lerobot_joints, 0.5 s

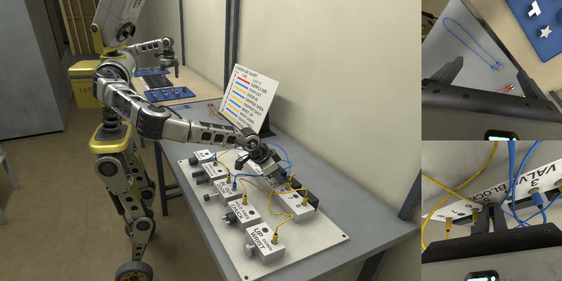R joints 77 58 -93 63 88 -38 5, 619 -458 946, 60 2 -80, -3 100 0, 11. L joints 107 106 -93 125 94 -103 -21, 259 441 1067, 0 0 -100, 64 77 0, 110. Torso joints 475. Base. Camera 282 -1121 1491, 12 86 -49, 99 -14 0
{"right_j1.pos": 77.4, "right_j2.pos": 58.5, "right_j3.pos": -93.4, "right_j4.pos": 63.1, "right_j5.pos": 88.0, "right_j6.pos": -38.0, "right_j7.pos": 4.5, "right_grip.pos": 10, "left_j1.pos": 106.8, "left_j2.pos": 106.2, "left_j3.pos": -93.3, "left_j4.pos": 125.0, "left_j5.pos": 93.5, "left_j6.pos": -103.1, "left_j7.pos": -20.6, "left_grip.pos": 100, "t1.pos": 474.8, "forward.pos": 0.0, "left.pos": 0.0, "turn_left.pos": 0.0}

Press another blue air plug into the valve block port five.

{"right_j1.pos": 77.8, "right_j2.pos": 58.3, "right_j3.pos": -93.1, "right_j4.pos": 62.8, "right_j5.pos": 88.3, "right_j6.pos": -39.5, "right_j7.pos": 4.2, "right_grip.pos": 24, "left_j1.pos": 106.8, "left_j2.pos": 106.1, "left_j3.pos": -93.3, "left_j4.pos": 125.0, "left_j5.pos": 93.6, "left_j6.pos": -103.2, "left_j7.pos": -20.5, "left_grip.pos": 100, "t1.pos": 474.4, "forward.pos": 0.0, "left.pos": 0.0, "turn_left.pos": 0.0}
